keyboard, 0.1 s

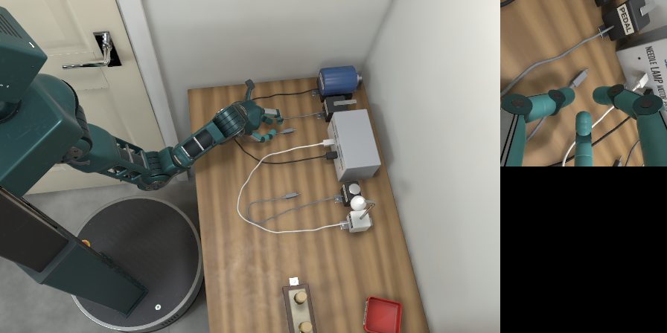R 100 1185 628, 70 70 16, 53 -36 -77, 24, tips 0 -20 152, 18 10 152, -17 10 152. Base. Camera 1255, 3 92 38, 100 -3 0

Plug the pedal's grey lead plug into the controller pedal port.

> d10 f4 w3
